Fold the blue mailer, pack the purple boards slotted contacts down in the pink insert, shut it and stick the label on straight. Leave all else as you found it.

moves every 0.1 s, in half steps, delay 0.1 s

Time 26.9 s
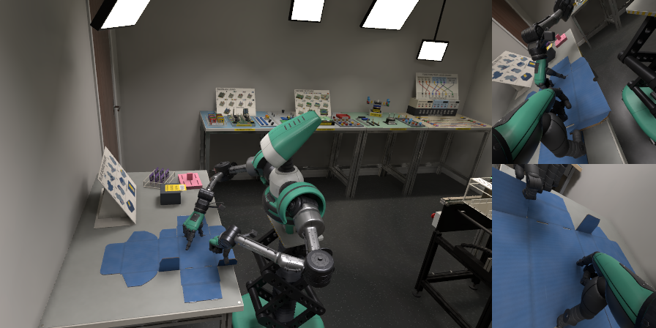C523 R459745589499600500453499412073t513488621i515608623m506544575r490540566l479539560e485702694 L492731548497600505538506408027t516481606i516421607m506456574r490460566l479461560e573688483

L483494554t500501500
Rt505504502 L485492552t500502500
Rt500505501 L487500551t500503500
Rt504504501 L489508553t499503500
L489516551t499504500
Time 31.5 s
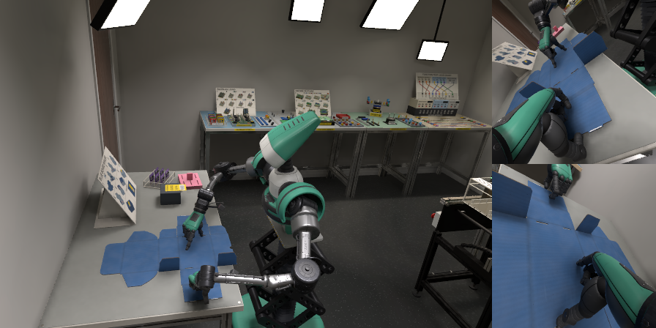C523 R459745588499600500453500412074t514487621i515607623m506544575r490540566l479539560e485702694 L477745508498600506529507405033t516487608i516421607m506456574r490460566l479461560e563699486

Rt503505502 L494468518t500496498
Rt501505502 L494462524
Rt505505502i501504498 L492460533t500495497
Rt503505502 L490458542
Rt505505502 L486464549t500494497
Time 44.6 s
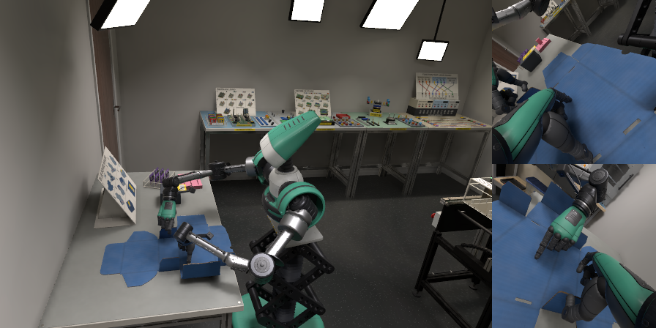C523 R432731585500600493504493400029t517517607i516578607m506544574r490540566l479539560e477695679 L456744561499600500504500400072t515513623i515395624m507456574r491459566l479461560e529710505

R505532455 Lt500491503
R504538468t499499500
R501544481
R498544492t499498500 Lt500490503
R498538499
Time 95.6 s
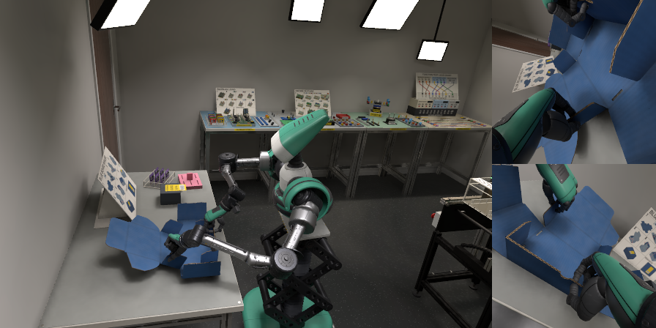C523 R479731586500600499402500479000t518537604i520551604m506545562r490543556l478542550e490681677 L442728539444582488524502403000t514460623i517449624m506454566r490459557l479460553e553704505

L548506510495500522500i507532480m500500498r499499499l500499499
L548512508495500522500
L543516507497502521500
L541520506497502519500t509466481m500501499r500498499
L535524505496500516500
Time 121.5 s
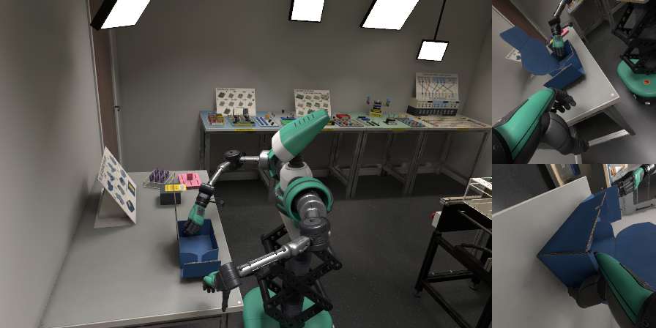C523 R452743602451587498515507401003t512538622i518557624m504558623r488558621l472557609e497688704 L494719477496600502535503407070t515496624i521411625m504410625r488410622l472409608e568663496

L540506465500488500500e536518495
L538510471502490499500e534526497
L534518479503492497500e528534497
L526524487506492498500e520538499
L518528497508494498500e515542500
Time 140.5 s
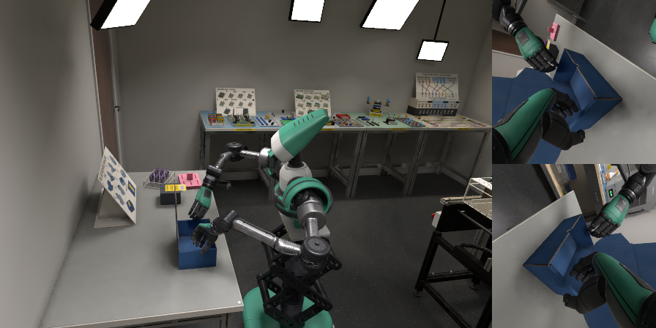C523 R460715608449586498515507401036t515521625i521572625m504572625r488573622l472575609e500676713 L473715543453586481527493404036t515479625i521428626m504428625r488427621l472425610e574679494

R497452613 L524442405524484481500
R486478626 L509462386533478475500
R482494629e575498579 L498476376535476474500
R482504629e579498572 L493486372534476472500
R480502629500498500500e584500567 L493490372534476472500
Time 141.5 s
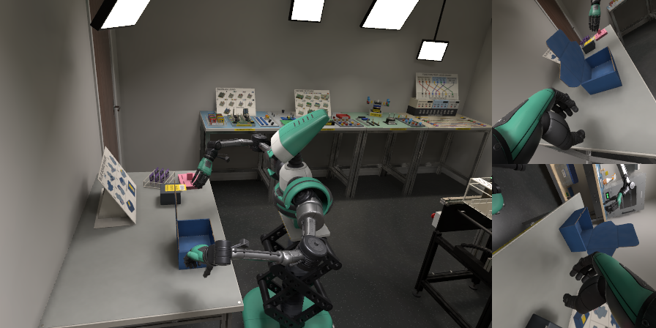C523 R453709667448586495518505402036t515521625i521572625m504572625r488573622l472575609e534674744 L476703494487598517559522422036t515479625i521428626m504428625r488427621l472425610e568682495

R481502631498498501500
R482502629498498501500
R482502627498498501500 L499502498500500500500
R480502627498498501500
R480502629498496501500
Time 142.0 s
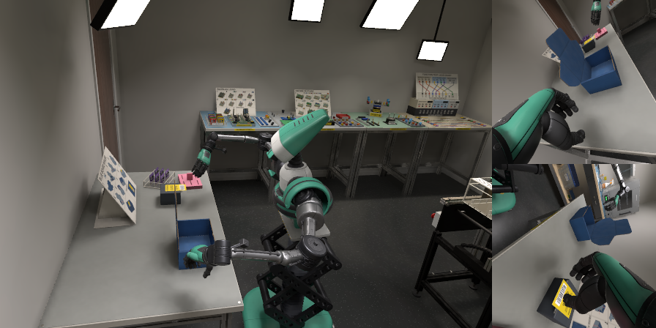C523 R449709700448585491520502402036t515521625i521572625m504572625r488573622l472575609e545673748 L476703494487598516559521422036t515479625i521428626m504428625r488427621l472425610e567682495

R482502629
R482502629498498501500
R482502627499498502500
R482502619499498502500
R489502575
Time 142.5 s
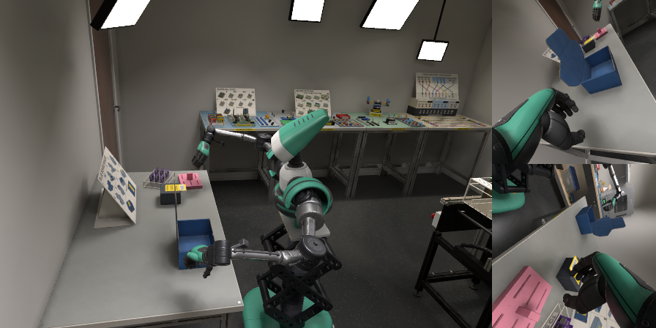C523 R444709733447584487523500403036t515521625i521572625m504572625r488573622l472575609e542674747 L476703494487598516559521422036t515479625i521428626m504428625r488427621l472425610e567682495

hold
R499500502
hold
hold
hold
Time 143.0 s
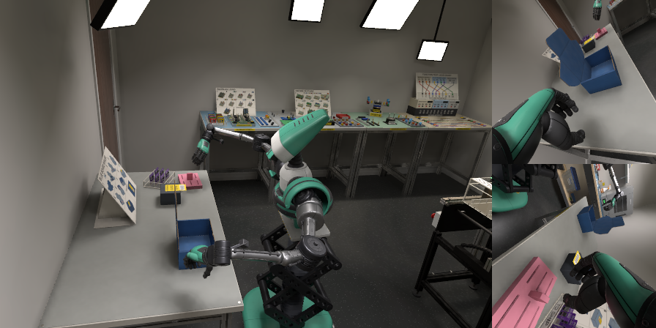C523 R443709740447584487523500403036t515521625i521572625m504572625r488573622l472575609e538675746 L476703494487598516559521422036t515479625i521428626m504428625r488427621l472425610e567682495

hold
L502498501
R501498502 L504496501
hold
hold
R500500500
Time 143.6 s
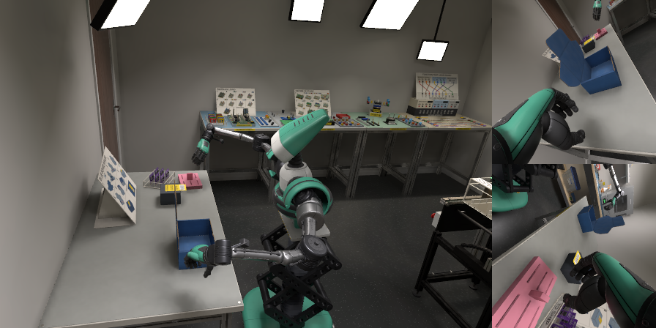C523 R443709740447584488523500403036t515521625i521572625m504572625r488573622l472575609e538675746 L476703494487598516559521422036t515479625i521428626m504428625r488427621l472425610e567682495

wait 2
Lt500505501i500493502m500497501r500502499
Lt500516502i501484502m500487502r500516491l502508498
Lt500526500i502474500m501476501r501529474l505526487
Lt500527497i502476497m502472499r502529456l507534468
Li501483496m502479498r502516456l504525459
Lr500503475l501509466
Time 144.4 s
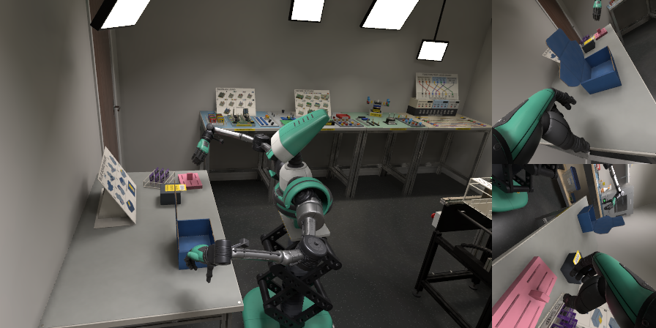C523 R443709740447584488523500403036t515521625i521572625m504572625r488573622l472575609e538675746 L476703494487598516559521422085t515503625i523402627m505405627r489456594l477452595e567682495

Li500497499r500500490l500501482
Lr500499497
Lm500499500r501500498l501500498
Ri500501500 Ll501500498
Rt500495501i501507502m500503501r500498499 Lr500500499
Rt500484501i501516502m501513502r500483491l502490498 Ll500500499
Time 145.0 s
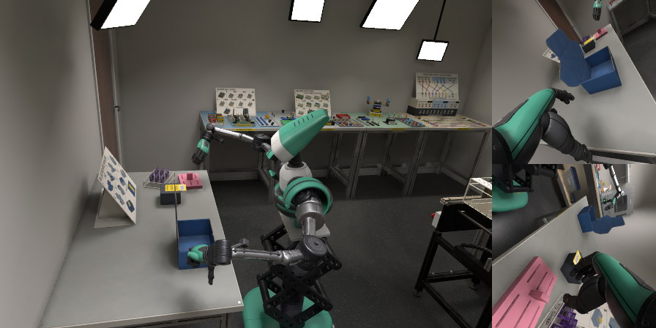C523 R443709740447584488523500403036t515521625i521572625m504572625r488573622l472575609e538675746 L476703494487598516559521422096t515512623i523394624m506394625r490460567l479461561e567682495

Rt500474500i502526500m502525502r501471473l505473487
Rt501472498i502525498m502529500r502472455l507464466
Rm502521498r501487459l505476457
Rt500491498i501507498r500498475l501492466
Rr501499493l500500484
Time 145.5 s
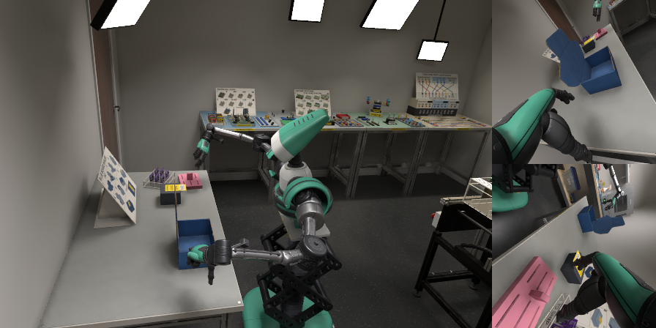C523 R443709740447584488523500403096t515490624i523603625m506603626r489540577l479538577e538675746 L476703494487598516559521422096t515512623i523394624m506394625r490460566l479461560e567682495

Rr501500498
Rr501500498l501500498
Ri500501500r500501497 B501497502
Rr500500498 B503486509
Rr500499498 L501498502 B506473517
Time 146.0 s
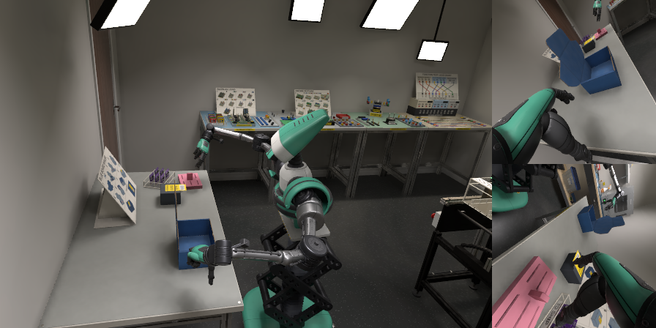C523 R442709740447584488524501403096t515488623i524605625m506606625r490541567l479539560e536675747 L477703494487598517560521423096t515512623i523394624m506394625r490460566l479461560e568682497

B508468520
B507474515
hold
hold
hold
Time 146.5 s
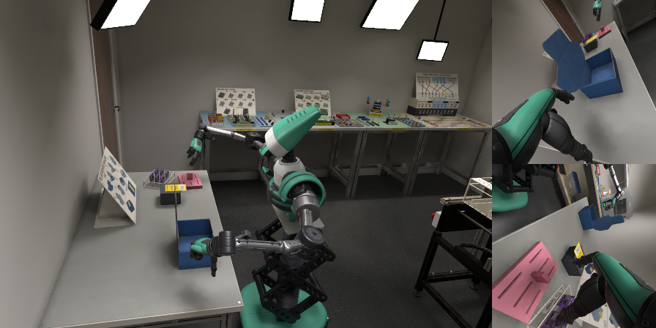C523 R432711746448584484528499404096t515488623i524604625m506606625r490540566l479539560e527675755 L477702502487598515563520425096t515512623i523394624m506394625r490460566l479461560e569682506

hold
hold
hold
hold
hold
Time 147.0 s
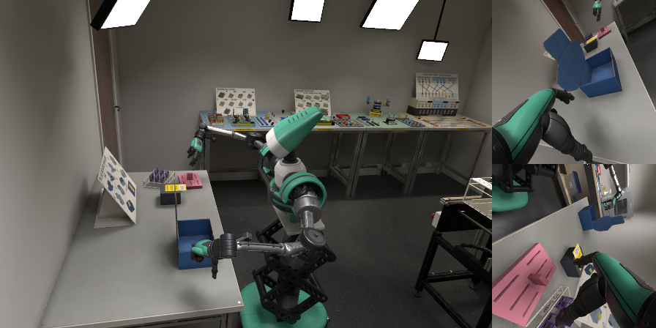C523 R433710745448584485528500404096t515488623i524604625m506606625r490540566l479539560e527675755 L478703501487598516563520425096t515512623i523394624m506394625r490460566l479461560e569682506

hold
hold
hold
hold
hold
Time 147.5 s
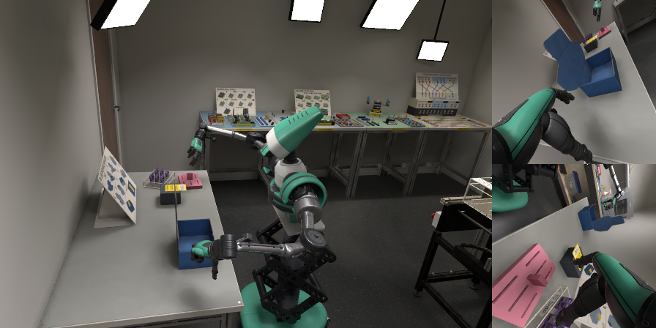C523 R433709744448584485528500404096t515488623i524604625m506606625r490540566l479539560e527675755 L478703500487598516563521425096t515512623i523394624m506394625r490460566l479461560e569682506

hold
hold
hold
hold
hold
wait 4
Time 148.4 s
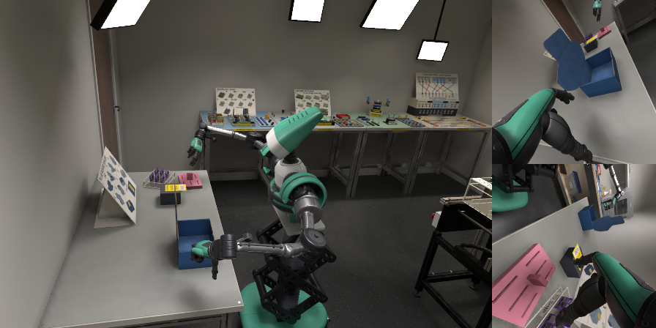C523 R433709744448584485528500404096t515488623i524604625m506606625r490540566l479539560e527675755 L478703500487598516563521425096t515512623i523394624m506394625r490460566l479461560e570682506

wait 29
R501510502t500505501i500499500m500499500
R502520501t500511501i500493500m500493500
R502526501t500516501i500489500m500488500
R502524501t500513500i500491499m500488500
R501522502t500512500i500490500m500488500
R501520502t500507500i500488500m500488500
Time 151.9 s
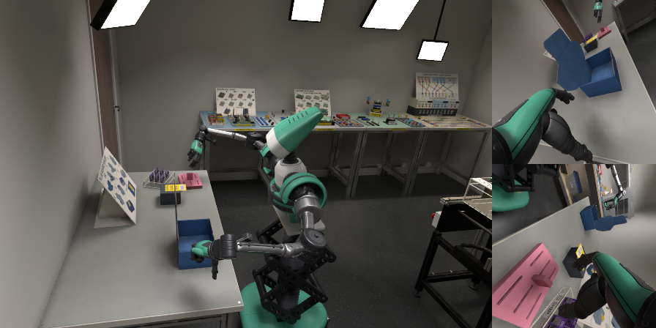C523 R433714744448584485528500404076t515503624i523593625m506595625r490540566l479539560e528676755 L478703500487598516563521425096t515512623i523394624m506394625r490460566l479461560e570682506

R500516500t500508500i500488500m500488500
R502516501500498500500t500507500i500499500m500499500
R502514501t501520498i500496500m500495499r500501498l500501498
R501512502t500501500i500498500m500497500r500501500l500501500
R500510500t501509499i500491499m500491499r500500499l500500499
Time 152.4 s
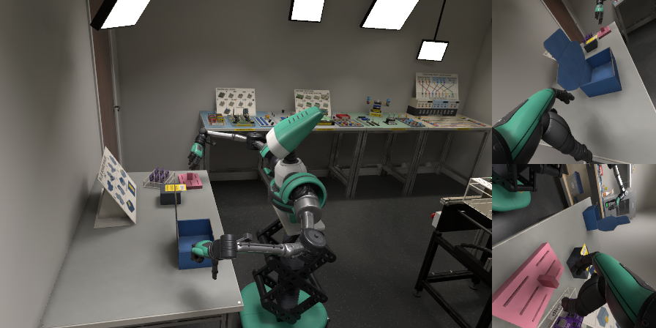C523 R433719745448584485529500404051t515517624i523583625m506584625r490540566l479539559e528676755 L478703500487598516563521425096t515512623i523394624m506394625r490460566l479461560e570682506

R500510500t500492501i500499500m500499501r500500501l500500501
R500508500
R500506500l500500501
R500504500
hold
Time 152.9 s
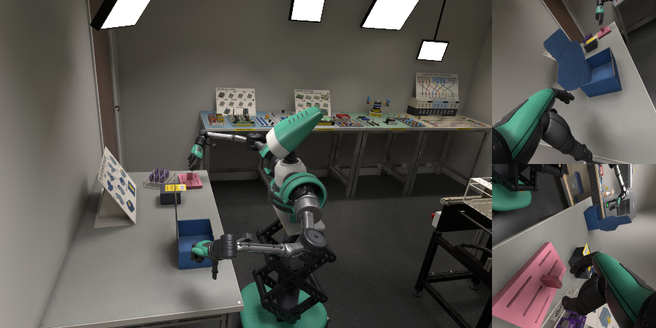C523 R433721745448584484529500404048t515516625i523579625m506579626r490541566l479539559e528677755 L478703500487598516563521425096t515512623i523394624m506394625r490460566l479461560e570682506

Rt500499500
hold
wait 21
R500520500t500504500i500497500m500496500
R499540498t500505500i500495500m500494500
R499552498t500505500
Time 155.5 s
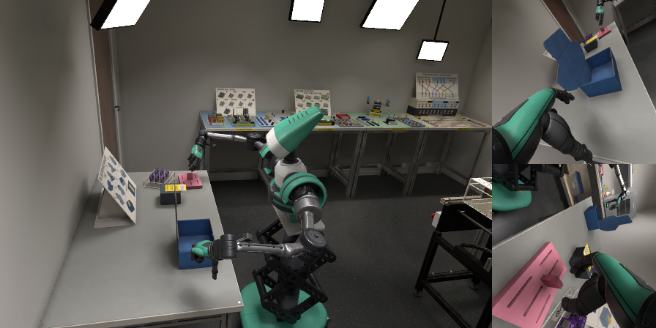C523 R433722745448584485529500404049t515515625i523578625m506579626r490541566l479539560e528677755 L478703500487598516563521425096t515512623i523394624m506394625r490460566l479461560e570682506

R500550500t500505500i500495500m500495500
R500544500t500503499i500498500m500498499
R500536500t500512498i500494499m500494498r500500498l500500498
R502522499t500502500i500499500m500498500r499500500l501500500
Rt500509498i500495499m500495499r500500499l500500499
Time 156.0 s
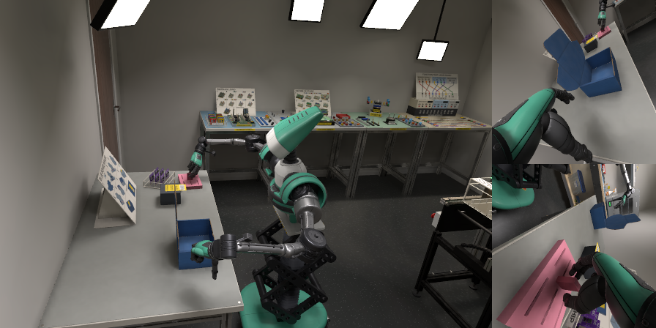C523 R433734744448584484529500404033t515523624i523571625m506571625r490541566l479539559e527680754 L478703500487598516563521425096t515512623i523394624m506394625r490460566l479461560e570682506

Rt500495501i500502501m500502501r500500501l500500501
Rt500499501i500499501m500499501
Rt500500502i500497501m500497501
Rt500504500i500494500m500495500
Rt500506500i500493500m500494500
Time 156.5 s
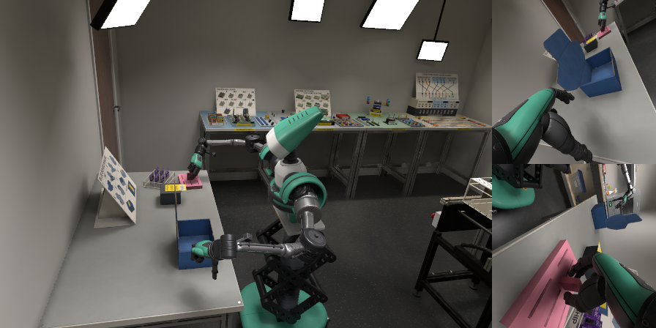C523 R433735744448584485529500404028t515525625i523569626m506568626r490540566l478539559e527680754 L478703500487598516563521425096t515512623i523394624m506394625r490460566l479461560e570682506

Rt500506500i500493500m500495500
Ri500493500m500495500
Rt500505500i500493500m500494500
Rt500505500i500493500m500494500
Rt500501500i500498499m500494500
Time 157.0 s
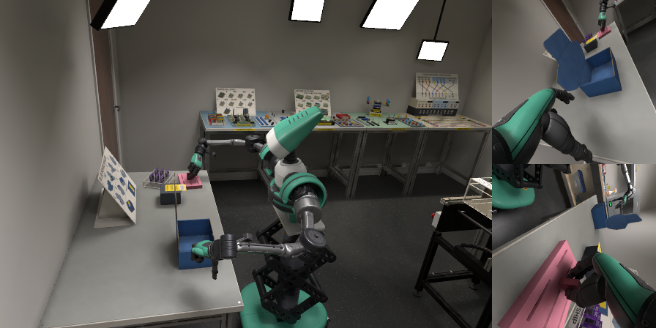C523 R433735744448584484529500404011t515533625i524559627m506559626r490540566l478539559e527680754 L478703500487598516563521425096t515512623i523394624m506394625r490460566l479461560e570682506

Rt501512496i499492497m500495497r500500499l500500499
Rt502523491i498488495m499492495r500500497l500500497
Rt503532486i497485494m499489493l501500497
Rt503530487r500500497
Rm499488493r500500497l501501498
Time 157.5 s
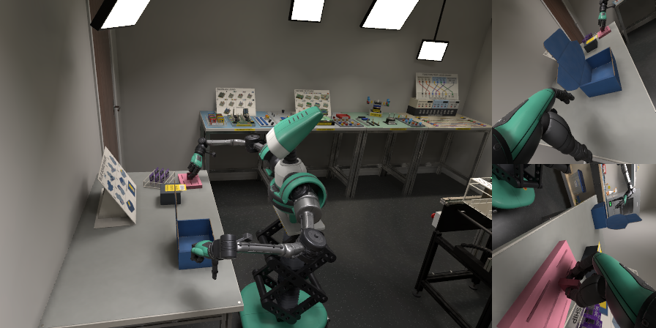C523 R433735744448584485529500404008t515534625i525557626m506558625r490540563l478539557e527680754 L478703500487598516563521425096t515512623i523394624m506394625r490460566l479461560e569682506

Rl501501498
Rm499488494r500500497l500500498
Rr500500497l500500498
hold
Ri496484494r500501497l500501498
R500492500
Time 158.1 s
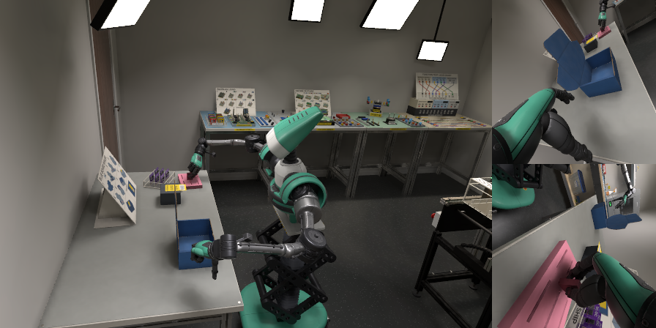C523 R433735744448584484529500404008t515534624i524557626m506558625r490540559l479540553e527680754 L478703500487598516563521425096t515512623i523394624m506394625r490460566l479461560e570682506

R500450500
R500402500i497484493r499501499l500501499
R503372489
R509376471
R516412434500502500500t504528488r500502499
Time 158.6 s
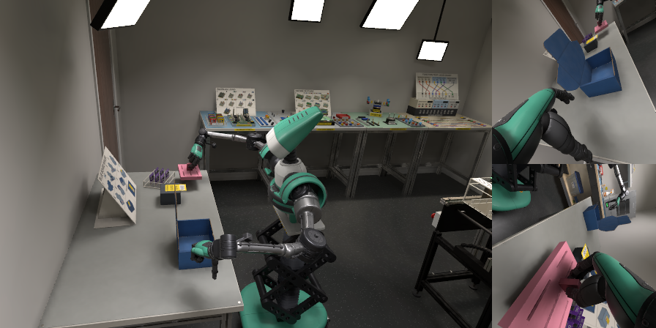C523 R433716743448584484529500404008t515535624i522558626m505558625r490542556l478542551e528677755 L478703500487598516563521425096t515512623i523394624m506394625r490460566l479461560e569682506

R521454399
R525484375500502500500
R527496369498502501500
R529500366498504501500
R529500366
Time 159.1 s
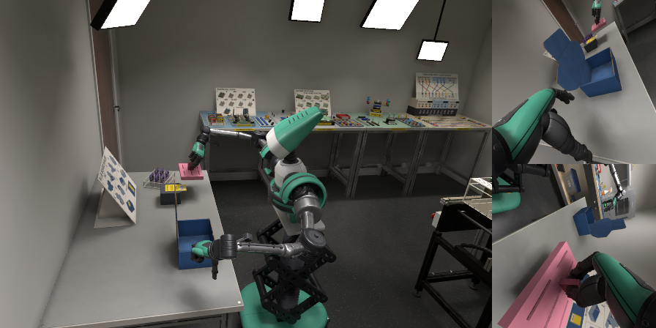C523 R439707716447584486526501404008t515535624i522558626m505558625r490543556l478542551e536673758 L478703500487598516563521425096t515512623i523394624m506394625r490460566l479461560e569682506

R529500366498502499500
R527502367498502499500
R527502367498502501500
R527500369498502501500e460508488
R527498369498502501500e449506480
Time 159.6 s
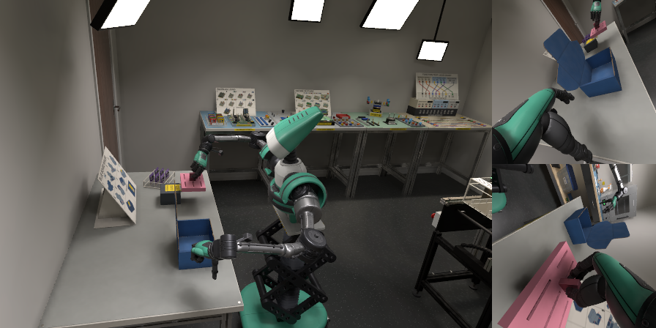C523 R446707682447584488524501403008t515535624i522558626m505558625r490543556l478542551e533674757 L478703500487598516563521425096t515512623i523394624m506394625r490460566l479461560e569682506

R527496369498502501500
R527500367498502501500
R527500367498502501500
R525502367498502501500
R523502368500504500500
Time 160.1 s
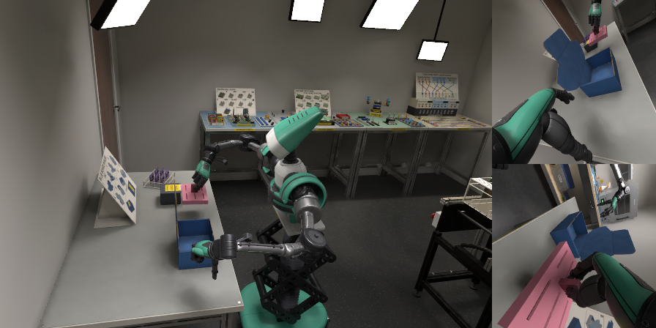C523 R453707648447584488522500402008t515535624i522558626m505558625r490543556l478542551e516677749 L478703500487598516563521425096t515512623i523394624m506394625r490460566l479461560e569682506

R523500368e415504421
R520500366e418500410
R521502368e426500400
R521504368498500501500e434502391
R523502368e443500387
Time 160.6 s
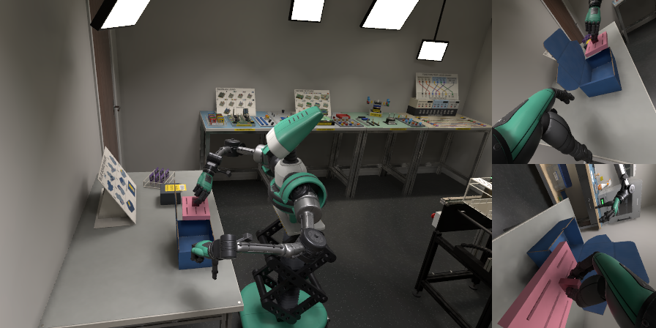C523 R458708615447584490520501402008t515535624i522558626m505558625r490543556l478542551e495679727 L478703500487598516563521425096t515512623i523394624m506394625r490460566l479461560e570682506

R523504368t503528488e452500380
R522504372e464500379
R520502381e476498386
R516504405
R512504435
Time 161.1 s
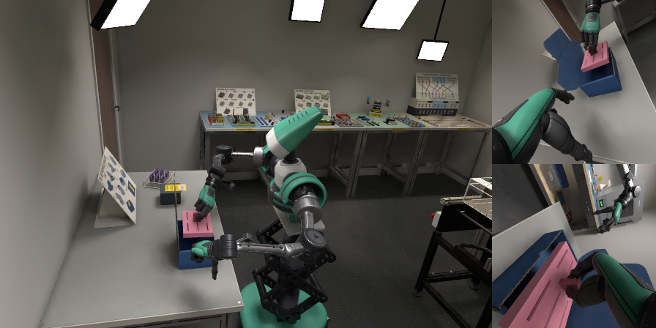C523 R464709581447584489520500402008t515535624i522558626m505558625r490543556l478542551e483678693 L478703500487598516563521425096t515512623i523394624m506394625r490460566l479461560e569682506

R503502466
hold
R498500501
hold
hold
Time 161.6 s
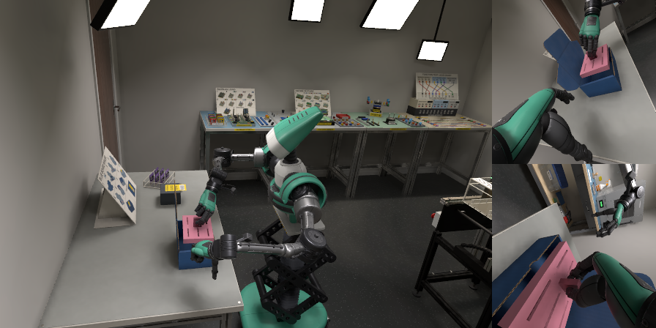C523 R465709576446584489520500402008t515535624i522558626m505558625r490543556l478542551e483678688 L478703500487598516563521425096t515512623i523394624m506394625r490460566l479461560e570682506

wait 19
Rt502528488
hold
hold
R501500496506504507500
R500504492509508512500
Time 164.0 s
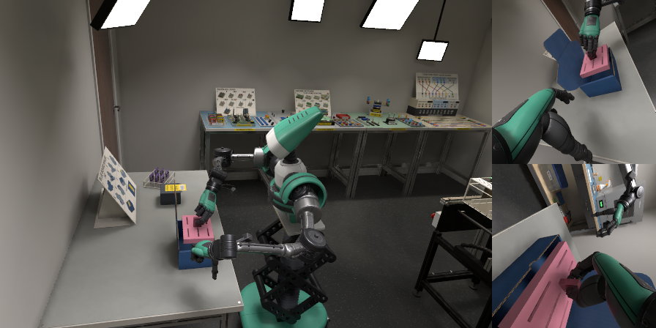C523 R465709576446584489520500402008t514535624i522558626m505558625r490543556l478542551e483678688 L478703500487598516563521425096t515512623i523394624m506394625r490460566l479461560e569682506

R502522491509506510500
R501542496
R500554500
R499554502
R501554502
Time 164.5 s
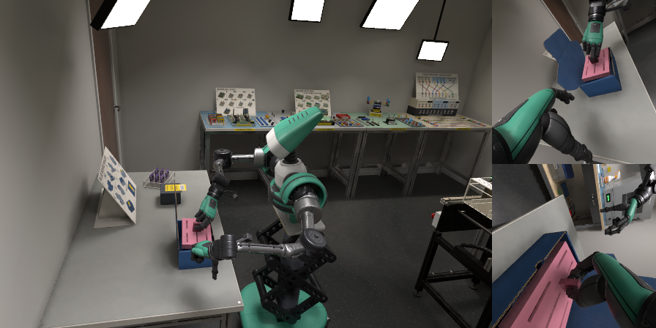C523 R464716575441581495516506402008t514535624i522558626m505558625r490543556l478542551e483680685 L478703500487598516563521425096t515512623i523394624m506394625r490460566l479461560e570682506

R502552499e502520501
R502548499
R500542500
R500532500
R500522500
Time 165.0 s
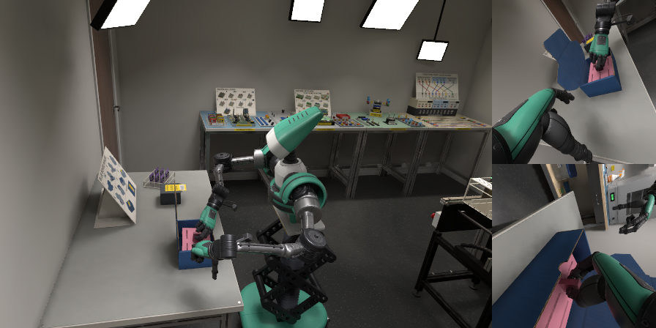C523 R464729575441581495517506402008t514535624i522558626m505558625r490543556l478542551e484685685 L478703500487598516563521425096t515512623i523394624m506394625r490460566l479461560e570682506

R500514500
R500510500
hold
hold
hold
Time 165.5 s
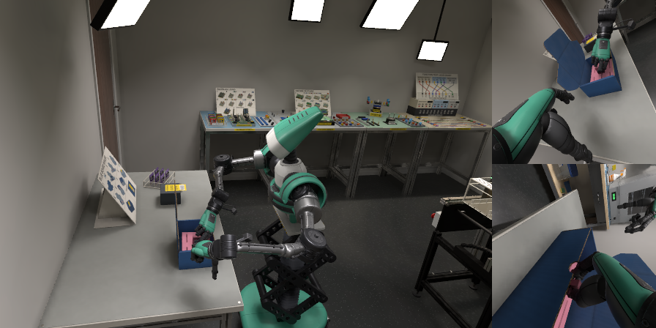C523 R464733575441581495517506402008t514535624i522558626m505558625r490543556l478542551e484688685 L478703500487598516563521425096t515512623i523394624m506394625r490460566l479461560e570682506

hold
hold
R501502502
R501506502
hold
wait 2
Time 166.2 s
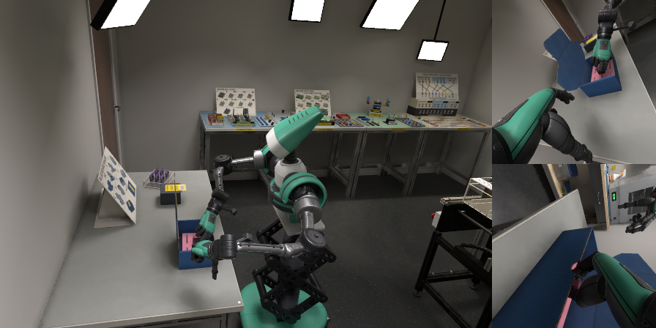C523 R464734575441581495517506402008t514535624i522558626m505558625r490543556l478542551e484688685 L478703500487598516563521425096t515512623i523394624m506394625r490460566l479461560e569682506

R500502500
R500506500
hold
R502502499
hold
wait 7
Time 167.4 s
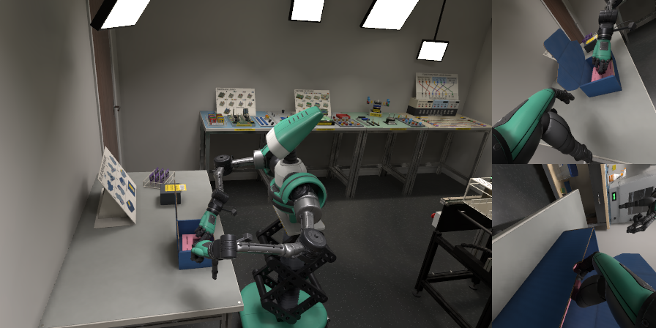C523 R464735575441581495517506402008t514534624i522558626m505557625r490543556l478542551e484688685 L478703500487598516563521425096t515512623i523394624m506394625r490460566l479461560e570682506

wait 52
R498498501501498502500
R496496499501494502500
R496496499500492500500
R496498499500492500500
R496502501
R498504501
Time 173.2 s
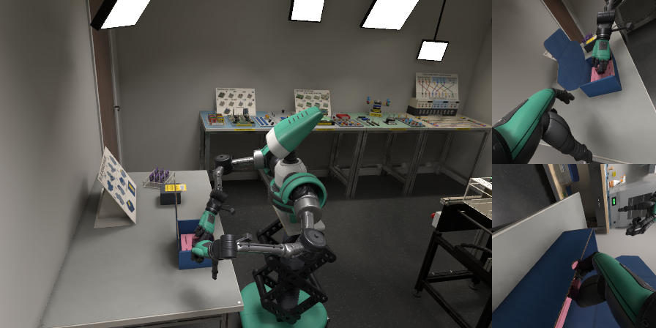C523 R463734575442581492522506403008t514534624i522558626m505557625r490543556l478542551e484688686 L478703500487598516563521425096t515512623i523394624m506394625r490460566l479461560e570682506

hold
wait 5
Ri499484494m500489495
hold
hold
Ri497486494
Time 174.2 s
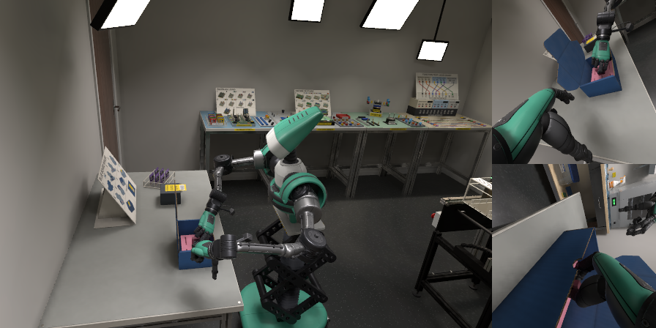C523 R463735575442581492522506403008t516534625i525558626m506557625r490543556l478542551e484688686 L478703500487598516563521425096t515512623i523394624m506394625r490460566l479461560e569682506

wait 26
Ri496485494
hold
hold
hold
hold
Rt500516494i498491497m500494497
Rt500502500i500499500m500499500
Rt500499500i500501500m500501500
Rt500499500i500502500m500502500
Rt500499500i500502500m500502500
Rt500498500i500503500m500503500
Rt500493499i499508499m500507500r500499502l500499501
R500500500t500492499i499509499m500509499r500498506l500500503
Rt499494500m500507500r500498504l500499503
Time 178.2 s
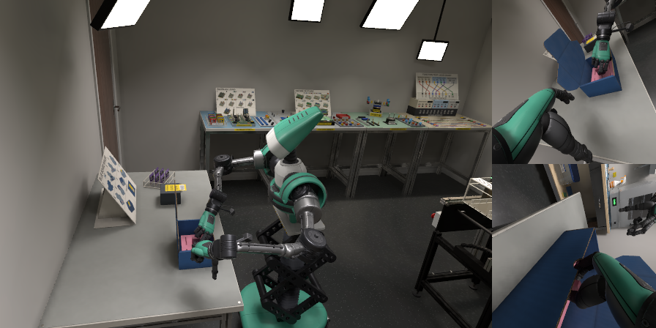C523 R463735575441581492522506403018t516529625i525563626m506562625r490543556l478542551e484688686 L478703500487598516563521425096t515512623i523394624m506394625r490460566l479461560e570682506

Rt499498500r500497504l501498506
Rr500498504
Rl500500503
R501496502l500500502
R501488502r500500502
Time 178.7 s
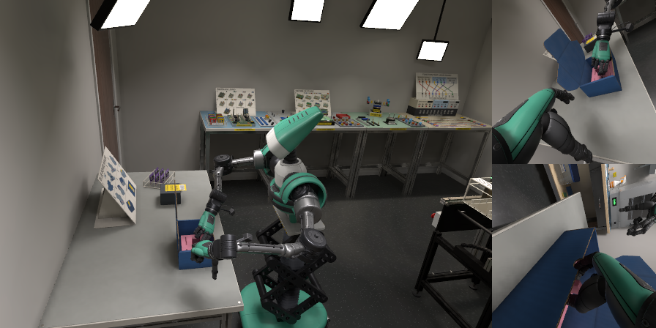C523 R463735575441581492522506403030t515524624i524570625m506569625r490539564l478539558e484688686 L478703500487598516563521425096t515512623i523394624m506394625r490460566l479461560e570682506

R502462508t500505500i499496500m500495500r500501502
R508420521
R509394543t500505500i500496500m500495500e494444541
R505400573t500504500i500496500m500496500e500444570
R491426600t500503500i500496500
